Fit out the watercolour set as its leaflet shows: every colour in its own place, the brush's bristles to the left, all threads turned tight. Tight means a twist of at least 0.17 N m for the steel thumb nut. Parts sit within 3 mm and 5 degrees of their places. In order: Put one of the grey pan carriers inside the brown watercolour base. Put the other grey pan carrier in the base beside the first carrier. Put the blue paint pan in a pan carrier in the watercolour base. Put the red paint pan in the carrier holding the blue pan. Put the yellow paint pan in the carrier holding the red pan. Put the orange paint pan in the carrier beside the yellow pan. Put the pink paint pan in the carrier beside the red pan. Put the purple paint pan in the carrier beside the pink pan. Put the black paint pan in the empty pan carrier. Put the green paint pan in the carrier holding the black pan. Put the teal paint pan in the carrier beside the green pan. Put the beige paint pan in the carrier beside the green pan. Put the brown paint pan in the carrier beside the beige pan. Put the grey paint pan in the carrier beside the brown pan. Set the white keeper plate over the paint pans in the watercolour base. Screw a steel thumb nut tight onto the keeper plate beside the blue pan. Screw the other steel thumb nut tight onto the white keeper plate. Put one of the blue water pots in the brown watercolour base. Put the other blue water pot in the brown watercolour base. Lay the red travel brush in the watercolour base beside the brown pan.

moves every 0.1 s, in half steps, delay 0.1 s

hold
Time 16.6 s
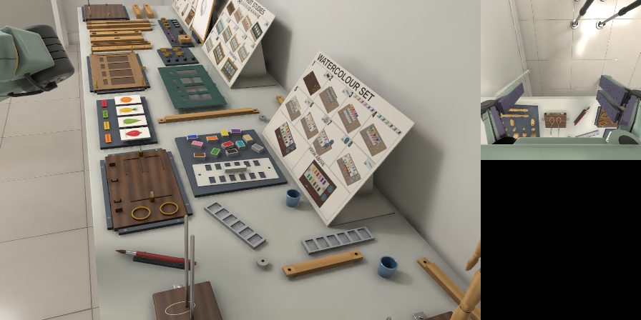C536 R401606335500600500469500595120e416574419

E501508
E504524
E506538
E506536
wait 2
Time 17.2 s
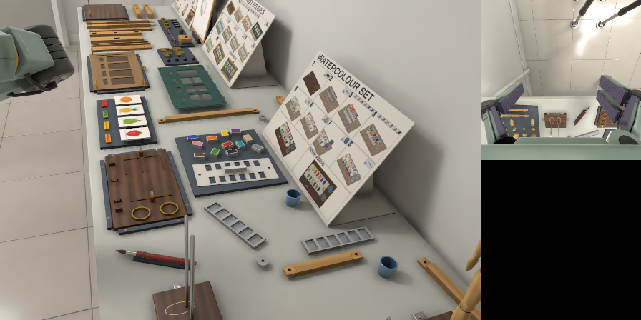C536 R401606335500600500469500595120e416574420

hold
hold
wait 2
R500500504
R508500523500498500500
R517500548500496500500e484508550
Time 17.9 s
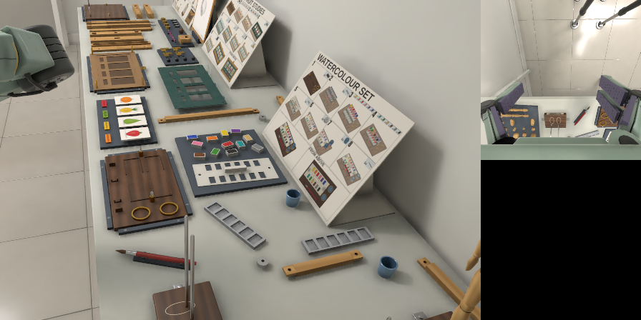C536 R401606336500600500469500595120e416574420

R531500579500492500500e460498587
R538500604500490500500e441496608
R540498613500488500500e426496613
R542500621500488500500e422504607
R541500616502488501500e416498595
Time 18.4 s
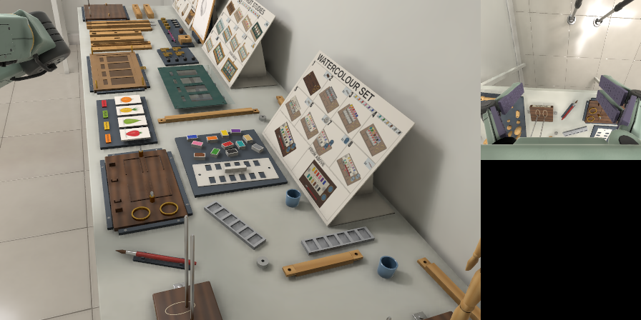C536 R409606357500600499462501593120e405575442

R541500616502488501500e408490584
R544500619503486499500e405492574
R543498619503488499500e411494561
R543500617502488501500e418496549
R542500616502488501500e430504541
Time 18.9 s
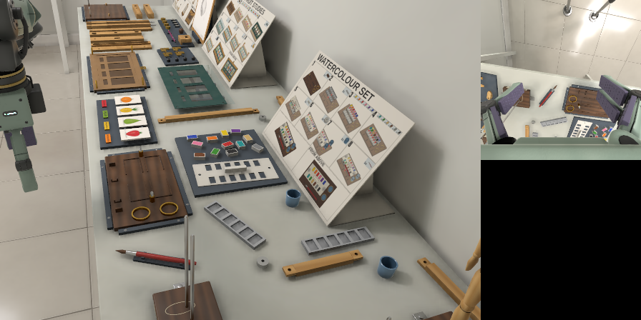C536 R420606387500600499452500588120e382574464

R541500612503488499500e432492529
R536500597503490499500e447490519
R527498571503492499500e467498512
R516500545e486506507
R509502521
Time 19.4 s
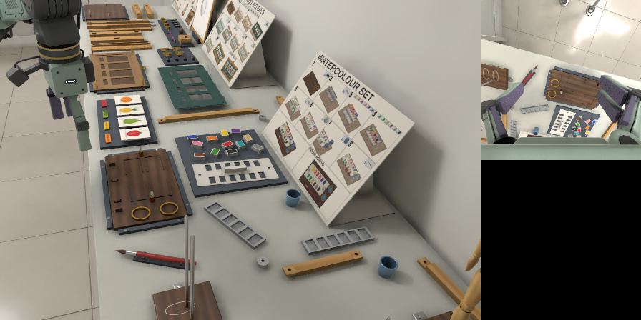C536 R430606414499600500444500583120e367574472

hold
hold
hold
hold
hold
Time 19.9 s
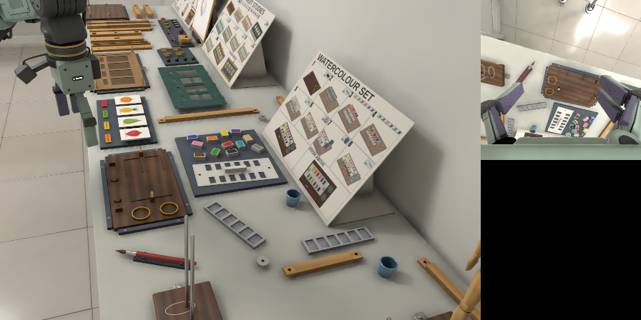C536 R431606416500600500444500583120e367575472

hold
B503499500
B513496500
B527491501
B540486502
B550483502
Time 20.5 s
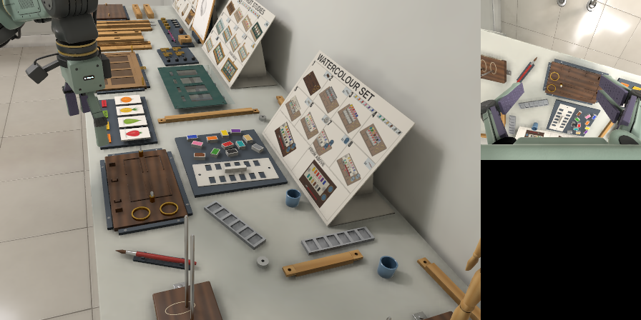C536 R438606416500600500444500583120e372575472

B557481502
B560480502
B559479502
B554481502
B544485502
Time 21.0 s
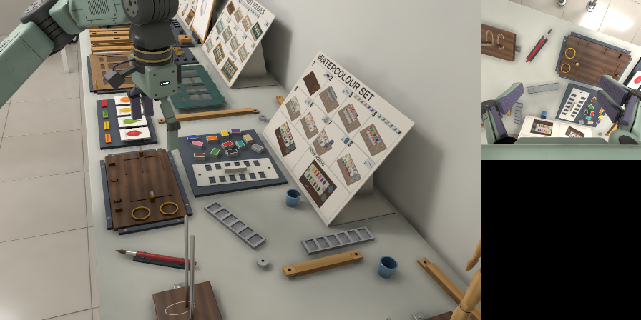C536 R470606417500600500443500582120e402575473

B534489502
B520493501
hold
hold
hold
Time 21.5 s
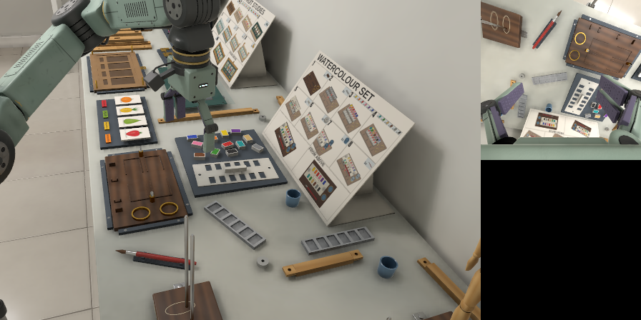C536 R482606418500600500443499582120e418575473

hold
hold
hold
R520510498500482500460
R543522496500462500460
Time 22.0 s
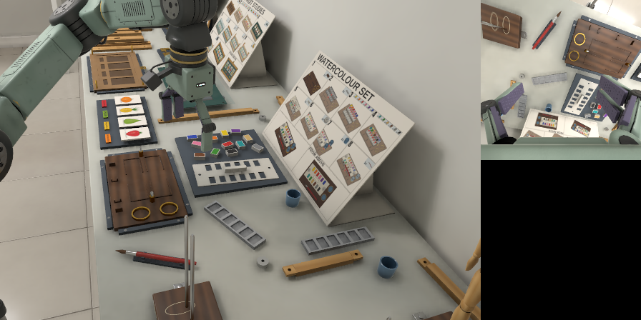C536 R482606418500600500442500581120e417575473

R566534493500438500460
R580540490500420500460
R587544489501410498460
R589546490501410498460
R591546490501408498460e567518470
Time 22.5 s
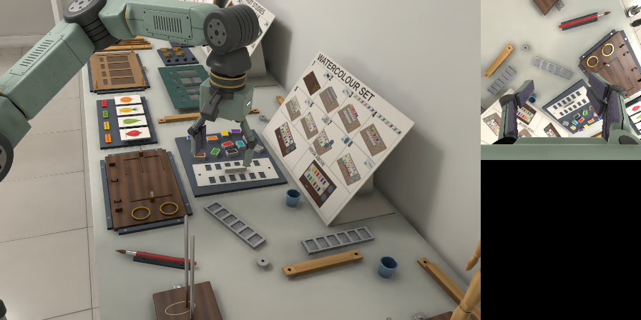C536 R501616415499600500404499530088e427571467

R591546490499408497463e569528470
R592548489499408497500
R589546490502410496500
R592546489501408498500
R591546490501408498500
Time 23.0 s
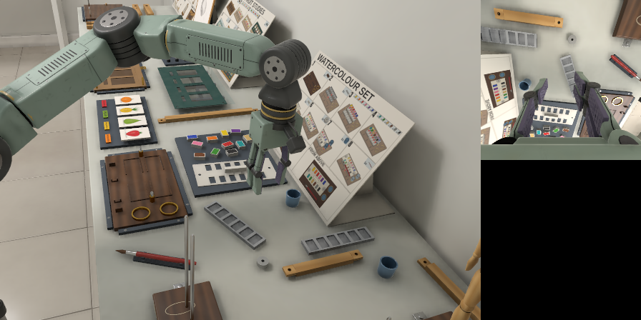C536 R524628413499600500413499450046e444575457

R592548489501406498500
R592548489502406496500
R592548489502408496500
R586550491501410498500
R578554489501412498500
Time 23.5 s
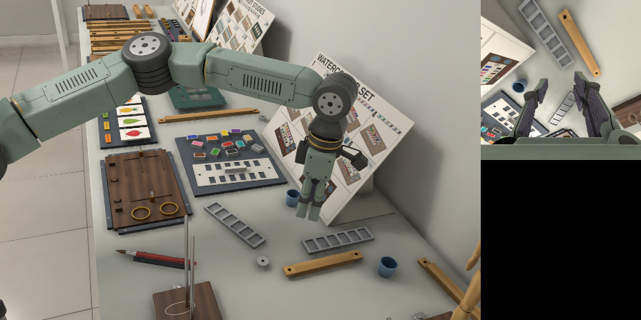C536 R548640410499600500479499402046e461581440

R567558491501420498500
R545554495501440498500
R522540499503466499500
R509520499501486498500
R503508499501496498500
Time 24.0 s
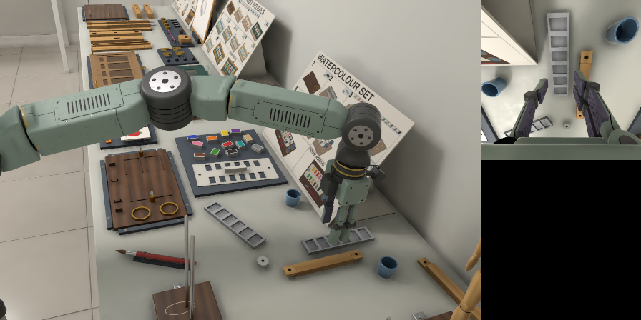C536 R560652408499600500531500405046e472591425

hold
hold
hold
R501512503500498500500
R502524505
R502532505
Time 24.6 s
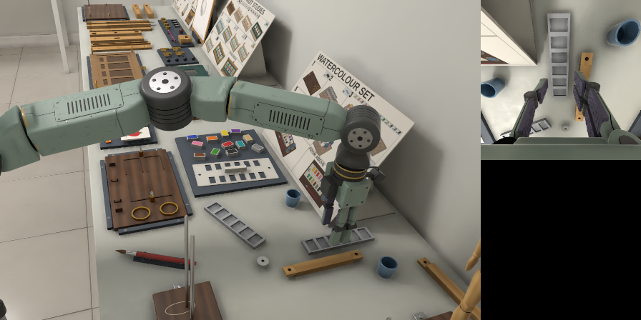C536 R560653408500600500532500405046e472592425

R501530503
R500528500
R500522500
R500514500
hold
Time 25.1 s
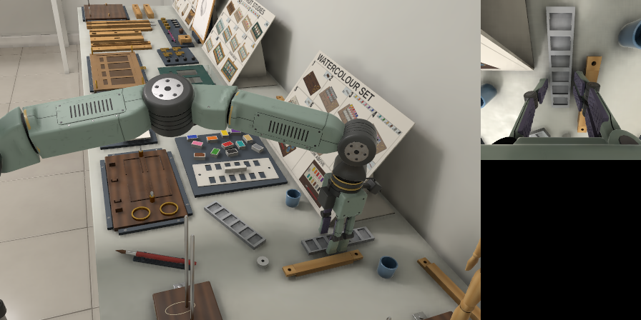C536 R561661409500600500532500405046e472596426

R500502500
R500502500500500500485
hold
hold
hold
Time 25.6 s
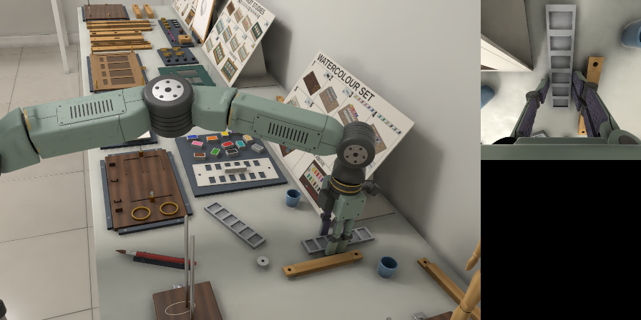C536 R561662409500600500532500405038e472596426

hold
R500500500500500500492
hold
hold
R500486500
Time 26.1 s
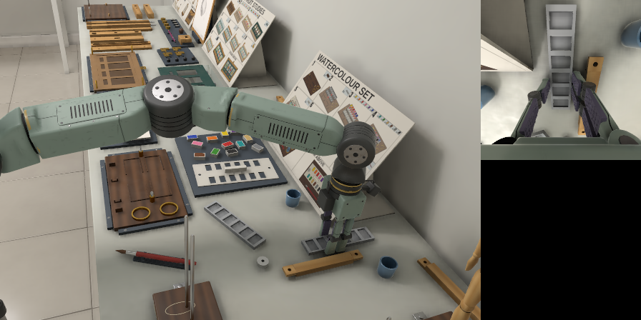C536 R561662409500600500532500405037e472596426

R500466500500498500500
R500436500500492500500
R500414500500486500500
R494390498502478501500
R486378496502472501500
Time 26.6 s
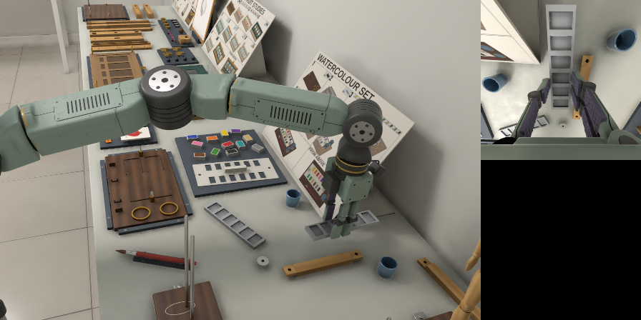C536 R561648409500600500539500408037e472591424

R470370489502468501500
R451382484501468503500
R426398475501468503500
R407422469500468504500
R389448464500468504500e438456570
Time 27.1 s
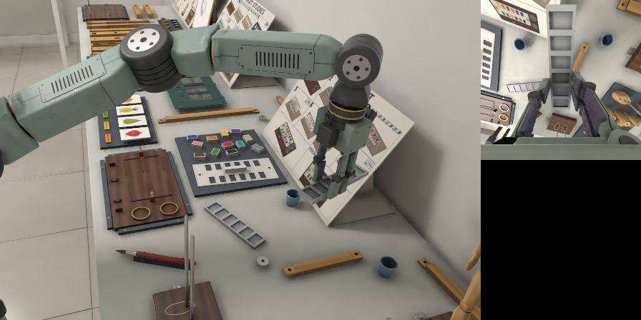C536 R548618405500600502563502423037e465573428

R378466460500468504500e441482577
R375484463500468504500e448504578
R369492465500468506500e446502571
R368500479498468506500e445512568
R369502497498468506500e435506568
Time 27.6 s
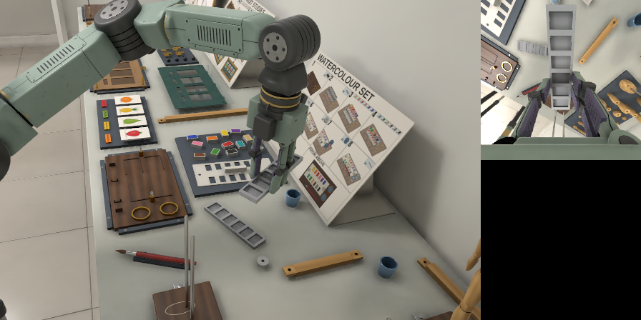C536 R516611396497600503583504444037e449567447

R373502523498468506500e418496567
R377500544500468506500e401490565
R386500569500468504500e390498565
R402500589500468504500
R419502605498468506500
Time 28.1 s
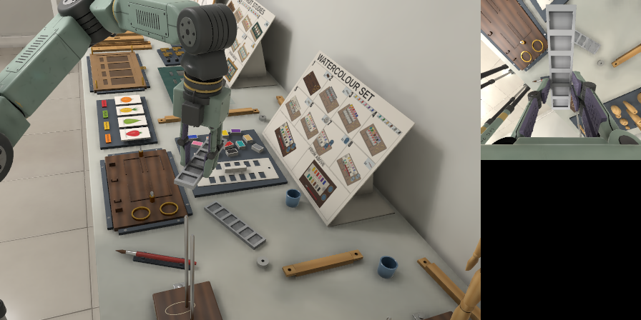C536 R485611406495600501595505470037e426566465

R429506613498468506500
R438514617498470504500
R441526619500468504500
R445546611500468504500
R448568602501468503500e407532515
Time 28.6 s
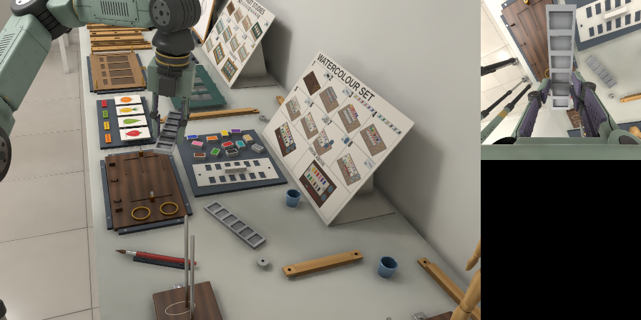C536 R468615436492600498600508498037e397571476

R459592578501470503500
R468612556499468502500
R481620531499470502500
R489612515500474500500
R496582505500482500500
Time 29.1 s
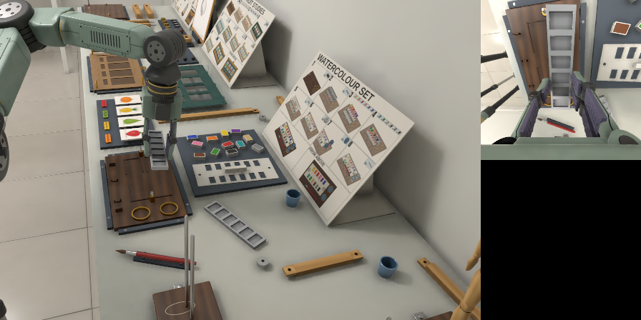C536 R460642451490599495596511526037e379582480

R497552501500490500500
R498524499
R500506500
R500500500
hold
hold
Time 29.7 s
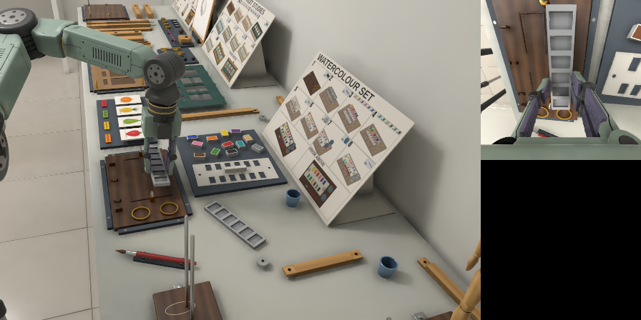C536 R459651452491599494594510532037e379586481

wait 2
R500514500
R500526500
R498528499
R500518500
R500512500
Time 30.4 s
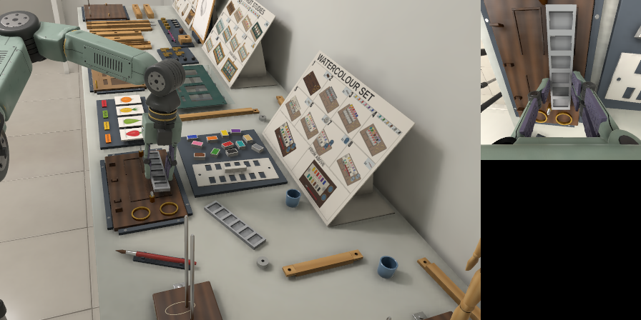C536 R459656452491599494594511532037e379588482

R500510500
R499506502
R498504504502498501500
R501504503504498500500
R502504501505500498500e502504501
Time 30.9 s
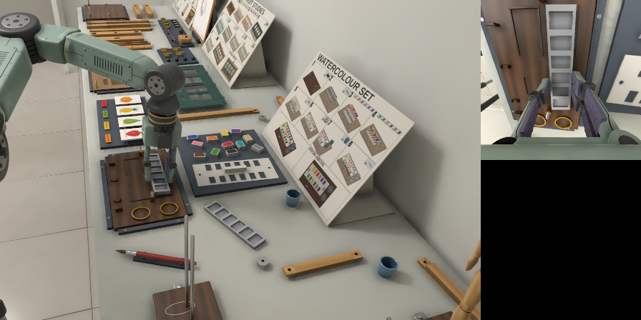C536 R459658452491599495594510533037e379589482

R500502500504500495500
R500502500503500493500
R500502500504500491500
R500502500505500489500
R498502499504500491500
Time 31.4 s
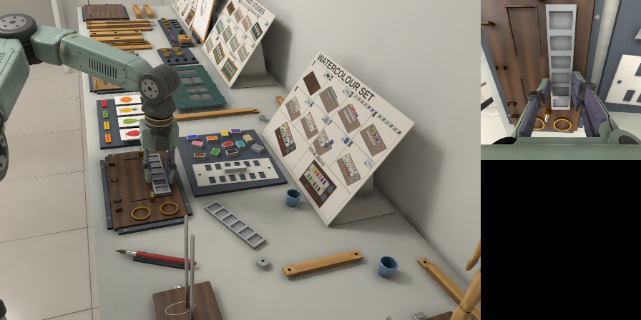C536 R459659452497600499594504533037e377590482

hold
R501500498501500498500
hold
hold
hold
R500500500500500500510
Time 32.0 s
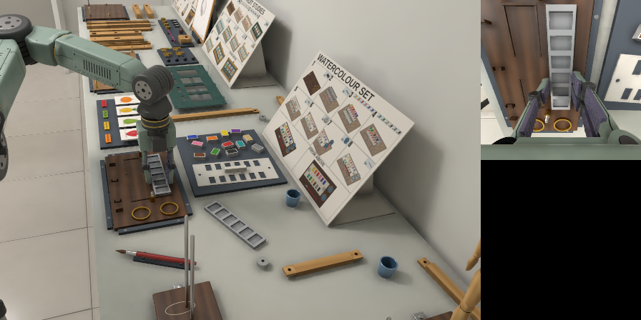C536 R459659452500600500595500533037e374590482

R500500500500500500504
hold
hold
R500490500
R500472500
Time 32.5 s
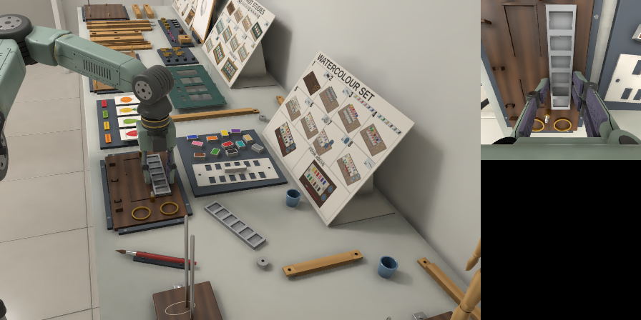C536 R459659452500600500595500533042e374590482

R503456497500512500500
R509448493500536500500
R527454483500562500500
R547466470500582500500
R560482460499592502506e582516511
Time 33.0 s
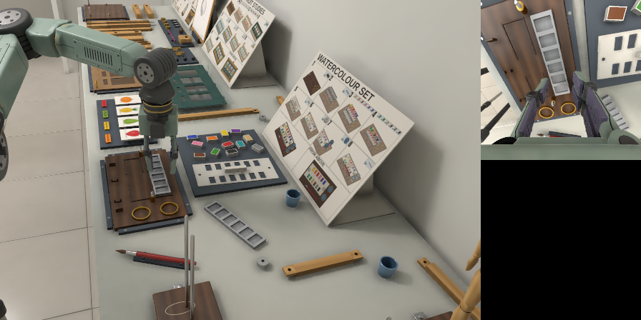C536 R463648449501600500600499502042e377587481

R564492457499596502500e590520507
R566498456500598500500e590520503
R566500456501596498500e588518498
R564502455501594498500e586518493
R567500454501598498500e584520490
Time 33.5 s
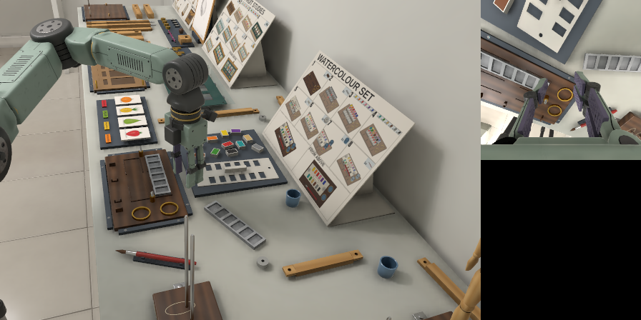C536 R480646438500600500566500425048e399591482

R564500457500596500500
R564500457500596500500
R564504455500596500500
R566506456501594498500
R563514459499594497500
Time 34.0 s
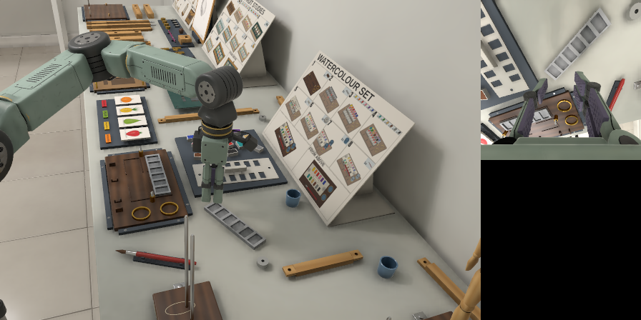C536 R497646426499600500485500401048e421595477

R553524466499588497500
R539532473501574498500
R522530483501548498500
R509522493500524500500
hold
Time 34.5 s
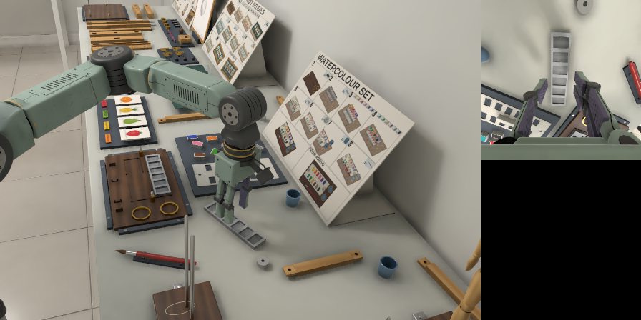C536 R507653419500600500430500428048e434600472

hold
hold
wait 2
R501522503
R500540504
R500542504
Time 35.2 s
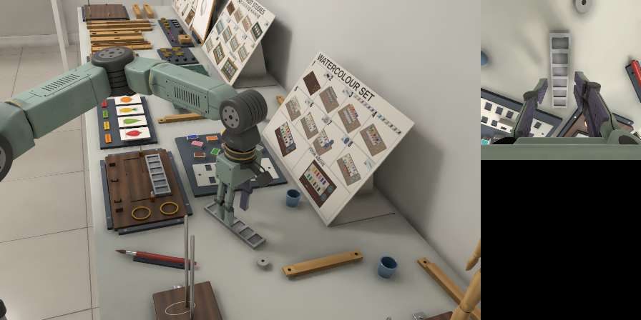C536 R507655419500600500429500430048e434601471

R499528502
R500514500
R500508500
hold
hold
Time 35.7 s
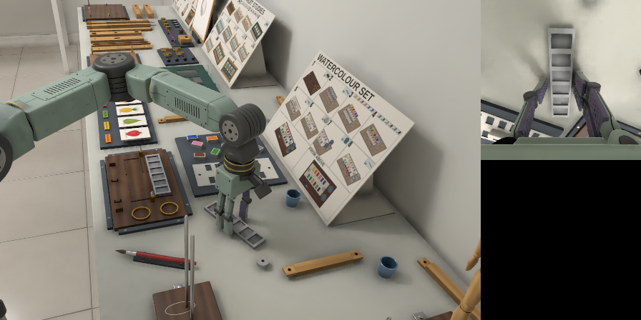C536 R507662420500600500429500430048e434604472

R500500500500502500483
hold
hold
hold
hold
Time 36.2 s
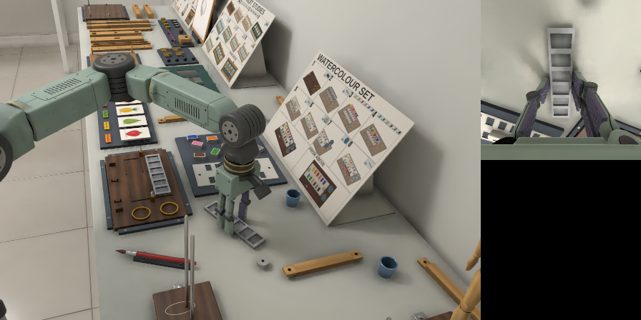C536 R507662420500600500428500430038e434604472

hold
R500500500500500500492
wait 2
R500486500
R499468502e497492501
R491440505501504498500
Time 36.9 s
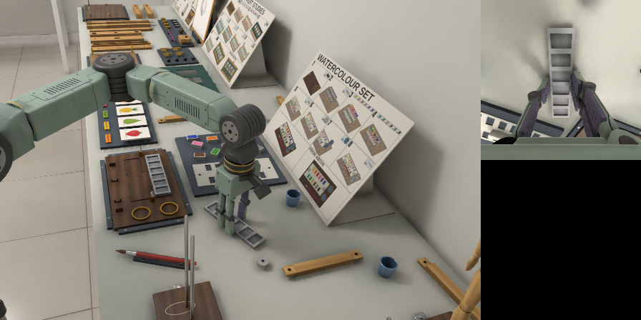C536 R507661420500600500428500430037e434604472

R478424512501510498500
R440430529503516497500
R404452548505520498500
R383478562503522497500
R380492563503522499500
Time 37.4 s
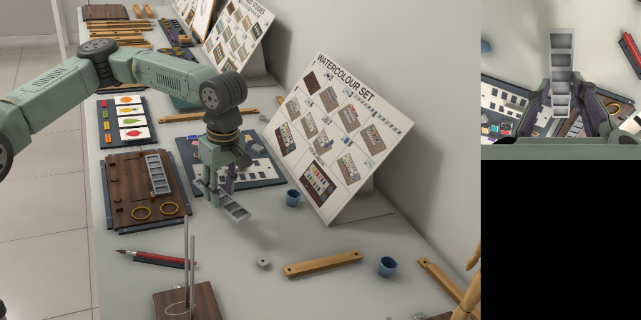C536 R496646426503600503422504438037e422597477

R379500562503520499500e353484525
R379502562504520500500e347486514
R373502564504522500500
R376506563503522499500
R386520559503520499500
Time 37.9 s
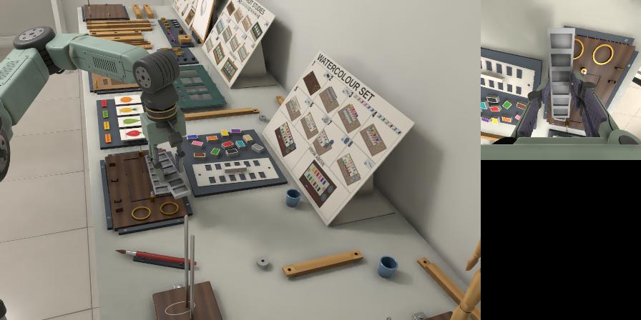C536 R465645442507600505411508454037e383597484

R403532550503518499500
R437540532503514499500
R467538517500508500500
R491524505
R499510502
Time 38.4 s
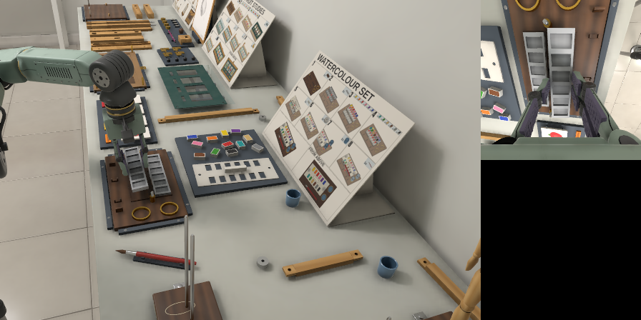C536 R444652453509599505406511467037e354608478

hold
hold
hold
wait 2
R500512500500502500500
R499522502
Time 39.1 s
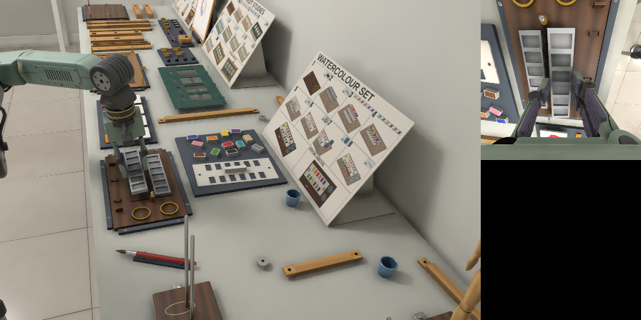C536 R444654453509599505406510468037e354609478

R499522502
R500514500
R499506497
R499504497
R501504498498500499500
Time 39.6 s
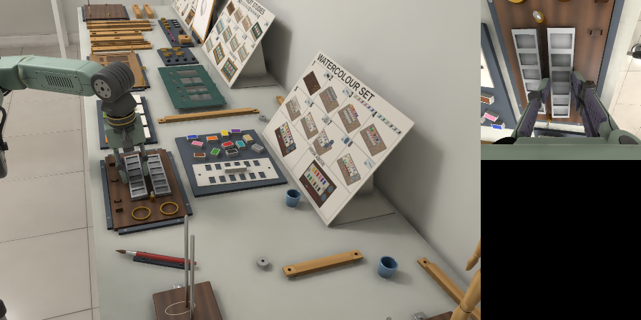C536 R444658453509599505406510468037e354611478

R500504500496500500500
R498502499494500504500
R498502499497500507500
R500502500495502511500
R500502500495502513500
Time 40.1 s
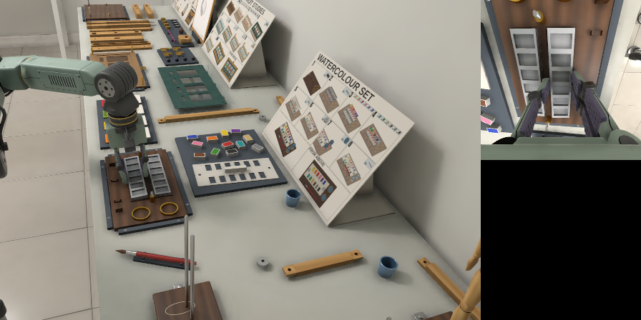C536 R444658453506600502406506468037e354611478

R502502501
R500502500498500504500
R500502500499500502500
hold
hold
